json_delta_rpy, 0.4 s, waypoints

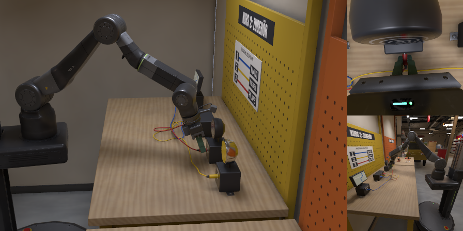R 679 -323 49, 33 -4 -94, -13 -99 -1, 11. Base. Camera 253 -1690 744, 21 91 -37, 98 -22 1

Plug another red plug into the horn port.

{"arm": {"position": {"x": 12.0, "y": -1.4, "z": 0.5}, "rotation": {"roll": -0.3, "pitch": -0.7, "yaw": 0.0}, "grip": 0.00}, "base": {"forward": -0.1, "left": 0.0, "turn_left": 0.0}}
